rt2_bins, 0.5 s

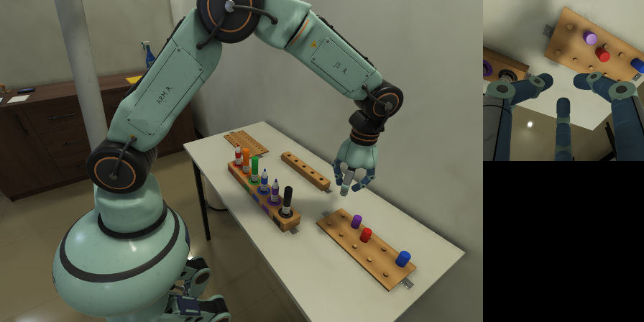R 473 -227 176, -1 1 -100, -6 -100 -1, 29, tips 0 -23 146, 19 11 146, -20 11 146. Base. Camera -7 -508 609, 39 72 -58, 87 -49 -2

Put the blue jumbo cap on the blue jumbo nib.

0 155 46 91 128 128 128 203 128 128 128 128 128 128 128 128 128 128 128 128
